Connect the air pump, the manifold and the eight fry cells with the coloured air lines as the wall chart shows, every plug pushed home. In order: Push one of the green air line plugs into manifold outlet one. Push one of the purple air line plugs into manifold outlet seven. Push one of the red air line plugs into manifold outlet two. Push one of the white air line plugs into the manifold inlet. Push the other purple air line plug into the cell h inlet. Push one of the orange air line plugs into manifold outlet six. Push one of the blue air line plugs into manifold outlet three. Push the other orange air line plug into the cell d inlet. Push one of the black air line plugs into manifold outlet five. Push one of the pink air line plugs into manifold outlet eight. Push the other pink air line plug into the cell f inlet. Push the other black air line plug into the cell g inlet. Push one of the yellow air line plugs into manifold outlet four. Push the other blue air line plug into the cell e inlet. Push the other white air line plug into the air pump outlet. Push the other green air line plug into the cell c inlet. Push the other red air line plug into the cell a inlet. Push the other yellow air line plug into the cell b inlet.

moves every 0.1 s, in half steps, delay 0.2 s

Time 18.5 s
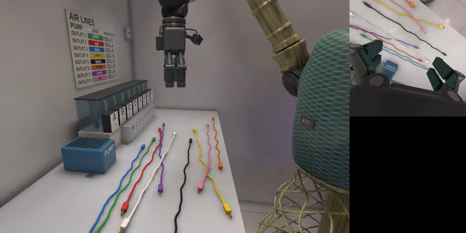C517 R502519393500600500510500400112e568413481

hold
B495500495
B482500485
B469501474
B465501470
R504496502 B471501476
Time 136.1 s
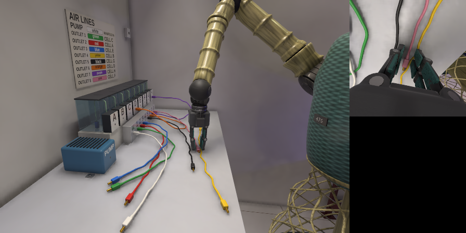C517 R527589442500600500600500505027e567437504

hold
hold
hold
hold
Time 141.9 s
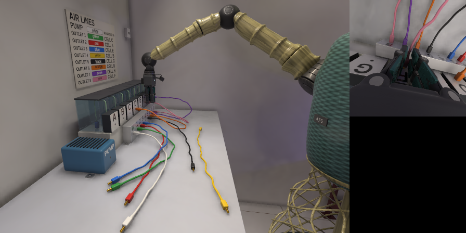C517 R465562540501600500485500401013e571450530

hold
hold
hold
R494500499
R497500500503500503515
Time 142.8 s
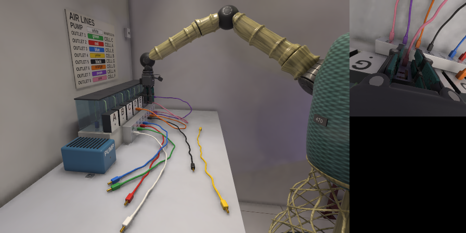C517 R462562540501600500486500401028e569451529

R514478498
R530458493
R556446490e557450515
R574452483500498500500
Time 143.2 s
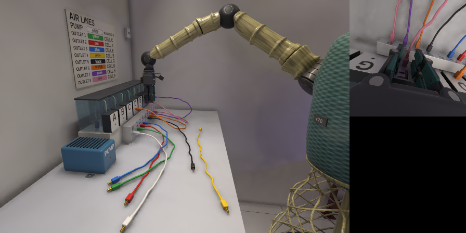C517 R465559540500600500485500401028e571449529

R573472460500492500500
R563492432499484498532
R547500409500478497500
R536500402502474499500e513474478
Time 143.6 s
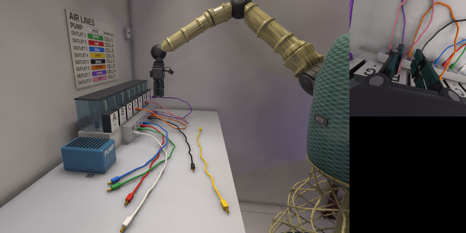C517 R478552536499600500488500401028e584438532

R531502399500470500500
R530502402499468498500
R529504400499466498500
R528504399499462498500
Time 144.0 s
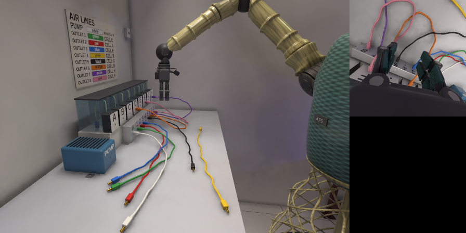C517 R488552513499600501511501401060e589431527

R527502402499460498500e497492487
R529502400499460498500e497494487
R529504400499460498500e494494484
R529506400498458501500e490496482
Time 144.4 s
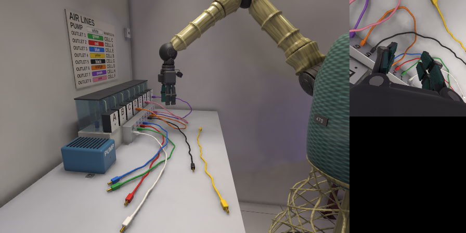C517 R494553494500600501535501406060e589427522

R529510400498458501500e485498479
R529516403499458498500e478502477
R527522405499456498500e473506473
R526528406499458498500e469508472
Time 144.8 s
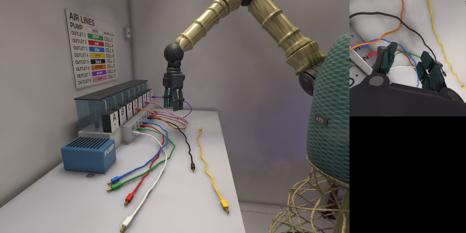C517 R501555469499600501566501425060e587426517

R529530403499460498500e466512468
R528532406498460501500e465512464
R528532406498460501500e464512460
R527532407499462498500
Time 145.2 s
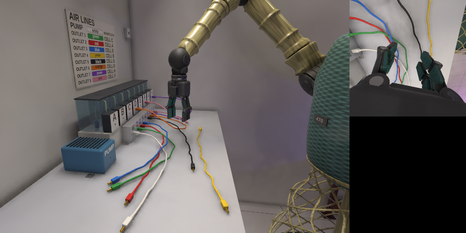C517 R507561448500600501586500450060e579427509

R527532407499464498500
R527532407498468501500
R528530409498470501500
R526528413499472498500e465518449
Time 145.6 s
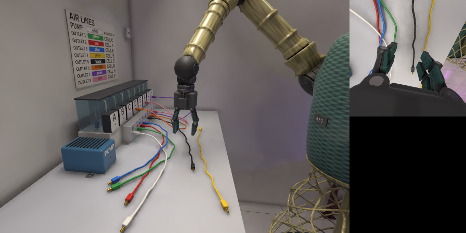C517 R512567430500600501596500473060e571430498

R521524428499476498500e468520462
R513518447498480501500e479514471
R510510471498488501500e489508483
hold
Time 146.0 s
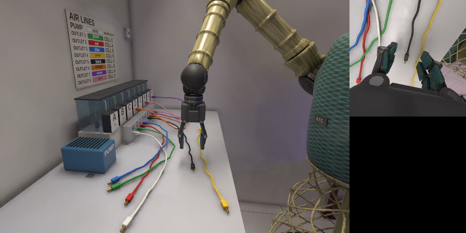C517 R518574412500600501600500495060e564433485

R500498500
hold
R500502500500500500467
R499522498
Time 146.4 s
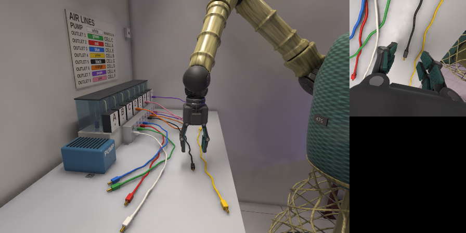C517 R519575408500600500600500500060e562434483

R497546500
R497560500
R500562500
R500546500
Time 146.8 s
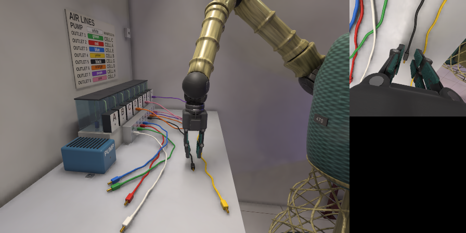C517 R519582408500600500600500500027e560436481

R500532500
R498516501
hold
R500506500500500500473
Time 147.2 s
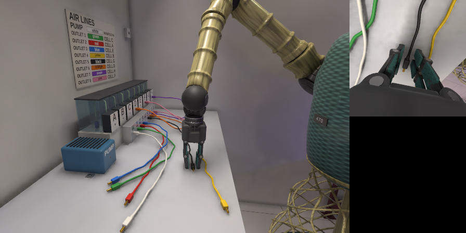C517 R519590408500600500600500500027e555440476

hold
hold
hold
hold
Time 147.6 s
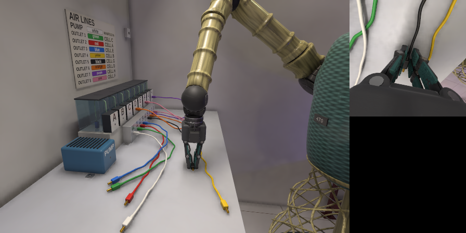C517 R519590408500600500600500500013e555441476

hold
R500478500e508492516
R500450503
R497426518500508500500
R492416538500516500500
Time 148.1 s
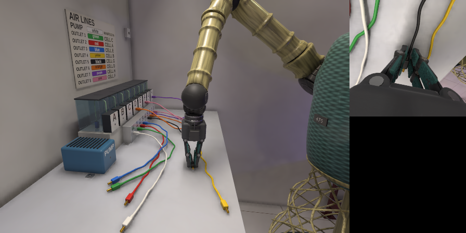C517 R519589408500600500600500500013e556440477

R484428562500520500500
R480444582500522500500e544480578
R479458593500524497500
R477466597502528499500
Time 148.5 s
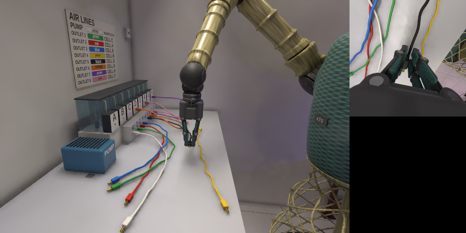C517 R516571419499600500599501488013e566432488

R476468596501530502500
R477466594503530500500
R478466596502532499500e540492555
R477468597502534499500e539494553
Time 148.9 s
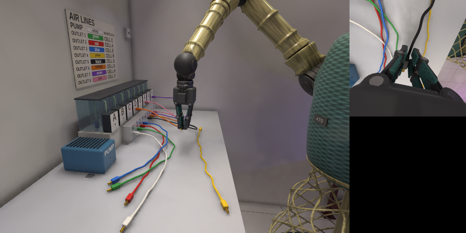C517 R511563440499600499594500467013e575429504

R477470597502536499500e539492543
R476470596501536502500e536492537
R477478597503536500500e532496533
R477486600503538500500e527500529
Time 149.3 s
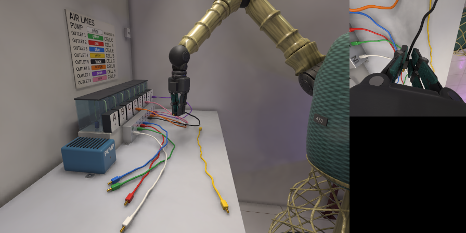C517 R506557459500600499584499446013e584427517

R477494600502538499500
R474496603502538499500
R475498601501538502500
R477500600501536502500e512508524
